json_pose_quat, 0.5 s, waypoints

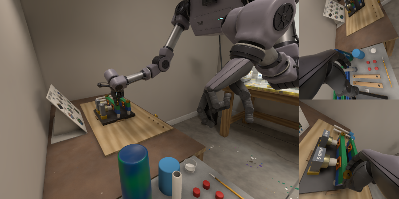R 486 -400 141, 0 -1 -100, -49 -87 0, 26, tips 15 26 124, 22 68 125, 5 66 124, -12 43 55, -28 40 51. L 450 342 298, 4 38 -93, -52 80 30, 65, tips 15 -7 125, 24 -86 125, 5 -87 125, -11 -40 66, -27 -37 60. Base. Camera 772 510 466, -49 -81 -32, -84 53 -5
{"right": {"position": [0.486, -0.400, 0.141], "rotation": [0.003, 0.967, -0.255, 0.002], "gripper": 0.026, "thumb": [0.015, 0.026, 0.124], "index": [0.022, 0.068, 0.125], "middle": [0.005, 0.066, 0.124], "ring": [-0.012, 0.043, 0.055], "little": [-0.028, 0.040, 0.051]}, "left": {"position": [0.450, 0.342, 0.298], "rotation": [0.072, -0.261, 0.946, 0.179], "gripper": 0.065, "thumb": [0.015, -0.007, 0.125], "index": [0.024, -0.086, 0.125], "middle": [0.005, -0.087, 0.125], "ring": [-0.011, -0.040, 0.066], "little": [-0.027, -0.037, 0.060]}, "base": [0.000, 0.000, 0.000]}

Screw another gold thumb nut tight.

{"right": {"position": [0.485, -0.399, 0.140], "rotation": [0.000, 0.968, 0.251, -0.001], "gripper": 0.030, "thumb": [0.015, 0.024, 0.124], "index": [0.022, 0.070, 0.125], "middle": [0.005, 0.069, 0.124], "ring": [-0.012, 0.040, 0.061], "little": [-0.028, 0.039, 0.055]}, "left": {"position": [0.450, 0.343, 0.298], "thumb": [0.015, -0.007, 0.124], "index": [0.024, -0.086, 0.126], "middle": [0.005, -0.088, 0.125], "ring": [-0.011, -0.040, 0.065]}}
